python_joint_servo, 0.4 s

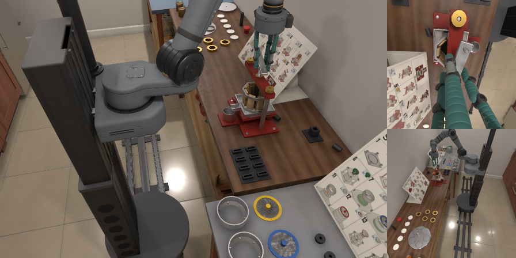R joints 7 -33 26 98 -21 66 53, 551 132 1064, 2 -3 -100, -68 -73 1, 36. Torso joints 840. Base. Camera 108 -682 1648, 15 68 -72, 98 -22 -1
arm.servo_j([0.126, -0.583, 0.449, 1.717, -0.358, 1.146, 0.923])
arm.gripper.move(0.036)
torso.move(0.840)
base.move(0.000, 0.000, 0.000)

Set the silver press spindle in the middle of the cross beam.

arm.servo_j([0.092, -0.540, 0.446, 1.725, -0.368, 1.155, 1.220])
arm.gripper.move(0.030)
